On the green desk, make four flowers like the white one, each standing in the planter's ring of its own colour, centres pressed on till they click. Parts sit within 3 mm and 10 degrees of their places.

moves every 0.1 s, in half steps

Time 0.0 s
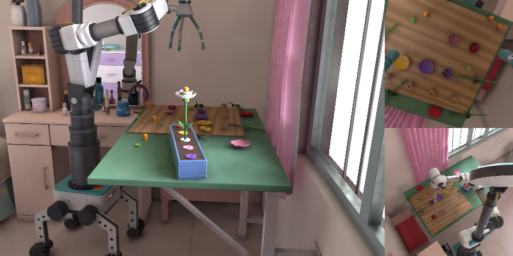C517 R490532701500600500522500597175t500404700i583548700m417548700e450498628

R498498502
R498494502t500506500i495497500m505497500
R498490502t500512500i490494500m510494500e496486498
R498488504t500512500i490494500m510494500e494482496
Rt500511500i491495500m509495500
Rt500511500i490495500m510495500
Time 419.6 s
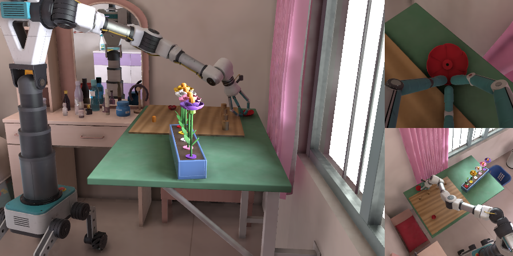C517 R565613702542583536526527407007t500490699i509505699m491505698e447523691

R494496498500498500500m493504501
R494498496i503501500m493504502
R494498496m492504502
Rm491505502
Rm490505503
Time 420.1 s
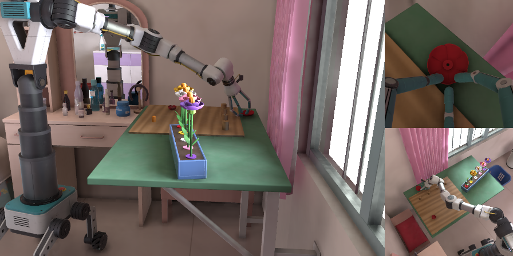C517 R565613702542583536527527407018t500483699i515508699m490506698e447523691

R494496496m489506503
R489480493
R485462491498502500500m488506503
R479440493498512502500m489506503
R474426502498528504500m490502502e483446563
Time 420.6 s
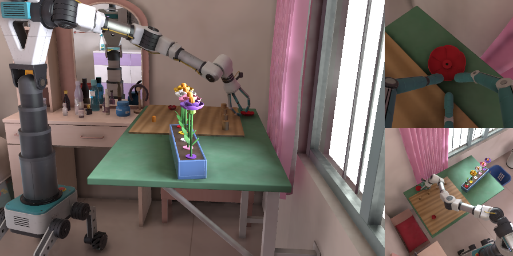C517 R564608701542584534524526407027t500483699i515508699m478513701e446520695

R475426516497552508500m503498499
R476438532497572508500m507496498
R481456544496586506500
R485470547498590500500m504498499
R489486547500586496500m502499500
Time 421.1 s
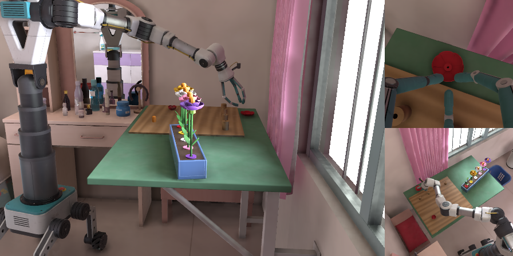C517 R561599706550586511477525406022t500483699i515508699m484509699e437510712

R493498541499574492500
R496512530501558492500
R499518518501540492500
R498516506
hold
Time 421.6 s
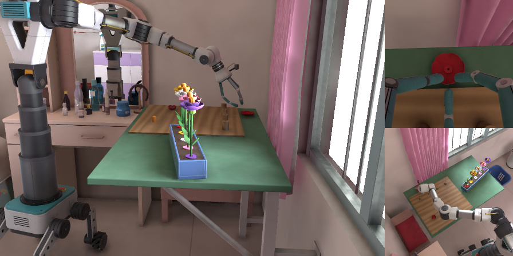C517 R562602710554584494449527418021t500483699i515508699m485508700e433512717

R496502500
hold
hold
hold
B499499500
B492494503
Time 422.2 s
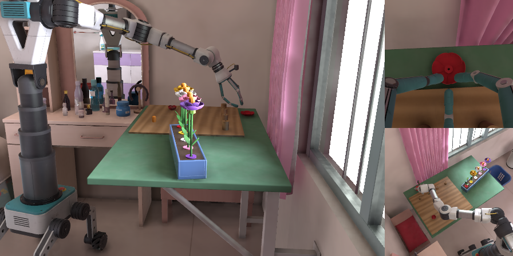C517 R562602710554584494449527419021t500483699i515508699m485508700e433513717

B481485509
B469476515
B462470517
B462470517
B469476514
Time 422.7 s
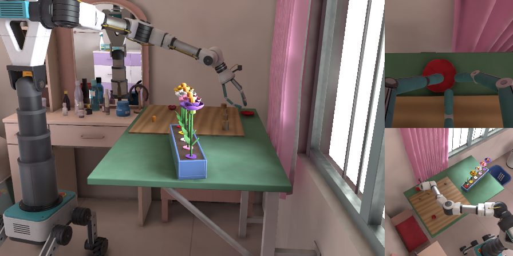C517 R566602704554584497453527416021t500483699i515508699m485508700e438513704

B482487508
hold
hold
hold
hold
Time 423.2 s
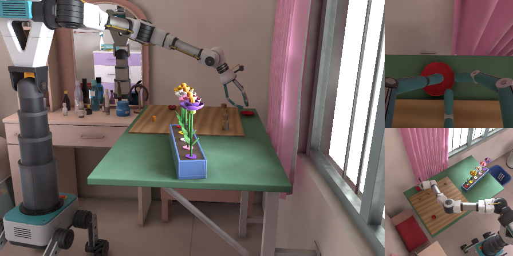C517 R567602704555584497454527415021t500483699i515508699m485508700e437512703

hold
hold
hold
hold
hold
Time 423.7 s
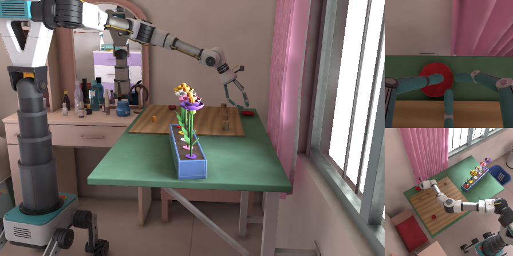C517 R568602703554584497454527416021t500483699i515508699m485508700e438513701

hold
R496494496500498500500
R496494494500490502500
R497492490498480504500
R497492488499460508500
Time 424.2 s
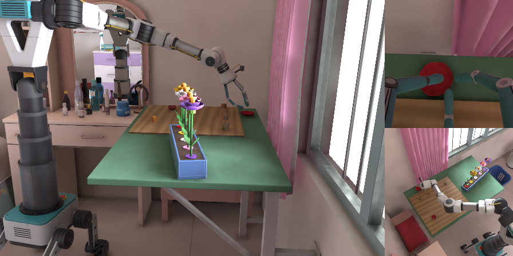C517 R567602702554584499457527414021t500483699i515508699m485508700e439512701

R497490484499442510500
R497492482499426510500
R499492480501416508500
R499494482502410502500
R499496482506410498500
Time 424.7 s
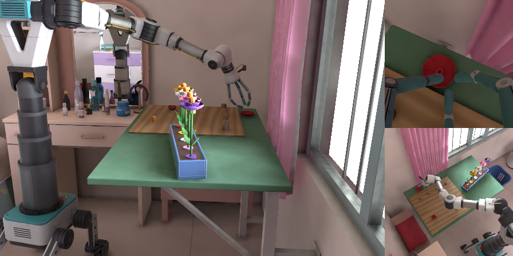C517 R567602701544587521498524403021t500483699i515508699m485508700e445511694

R497498486508418493500
R497498488507430491500
R497500492507446491500
R498502494506460494500
R496500496506476496500
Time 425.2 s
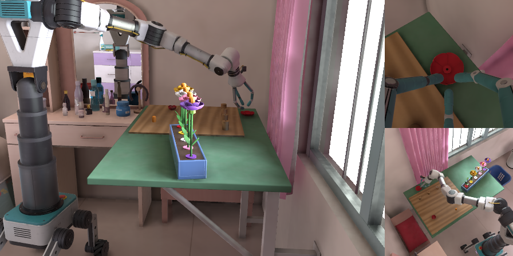C517 R567602701533585542541527413021t500483699i515508699m485508700e453515683

R496498496
hold
hold
hold
R498516502500502500500
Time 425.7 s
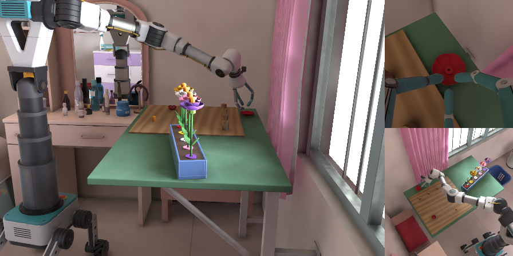C517 R566602701532584545546528416021t500483699i515508699m485508700e454516681

R500534506
R501548510498504500500
R503550510
R503542512
R501532512e514546443
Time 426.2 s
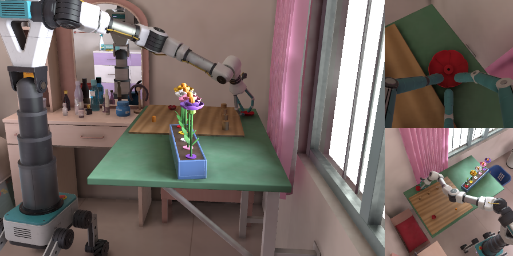C517 R568612703532584543544527415021t500483699i515508699m485508700e455521676

R498518506e513538453
R496508502
hold
hold
hold
Rt500502500i498499500m502499500
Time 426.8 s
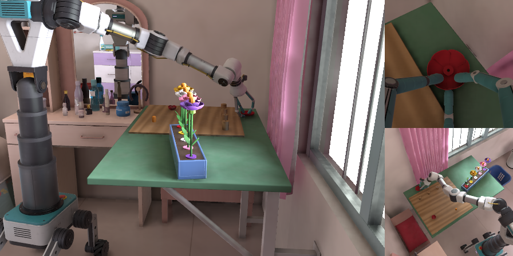C517 R569614704533584543544527414021t500483699i515508699m485508699e455525673

Rt500504500i496498500m504498500
R492498499m504498500
Rt500504500i496498500m504498500
Rt500504500i496498500m505497500
Rt500504500m500500499
